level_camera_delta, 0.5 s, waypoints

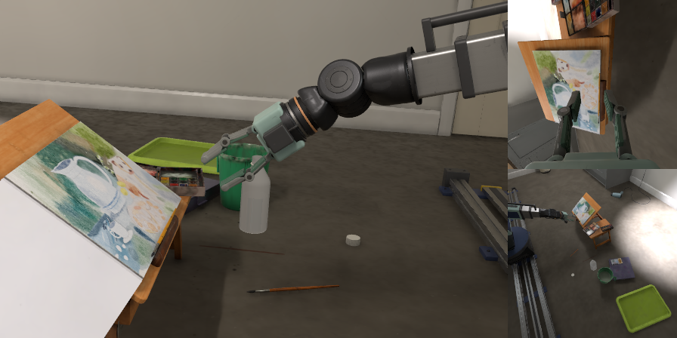R -32 307 972, -79 61 4, 61 79 -3, 40. Base. Camera 614, 2 30 95, 100 -7 0

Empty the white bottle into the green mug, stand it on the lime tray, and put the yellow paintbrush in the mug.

R474539503500500499500
